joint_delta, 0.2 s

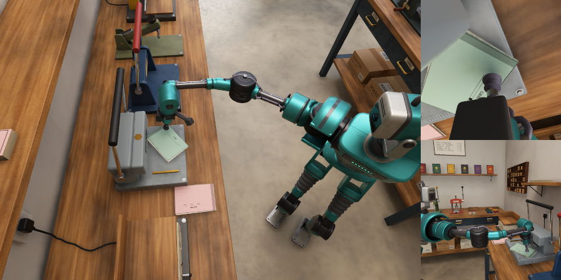R joints 114 86 -79 46 -98 86 -163, 361 -672 71, 10 -15 -98, -84 -55 -1, 0. Torso joints 386. Camera 728 -158 959, -42 -32 -85, -63 78 2

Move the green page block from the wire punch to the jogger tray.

R480464494423524505461500
